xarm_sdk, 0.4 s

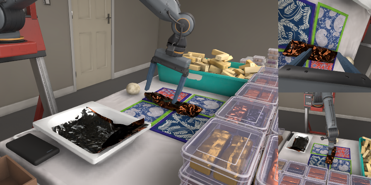R 659 251 58, -23 -1 -97, -97 -5 23, 112. Camera 1018 -476 352, -50 79 -34, 84 55 4
arm.set_servo_cartesian([659.1, 251.1, 57.7, 166.5, 0.2, -87.0])
arm.set_gripper_position(743)

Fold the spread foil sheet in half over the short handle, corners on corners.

arm.set_servo_cartesian([659.4, 251.2, 49.4, 166.5, 0.2, -87.0])
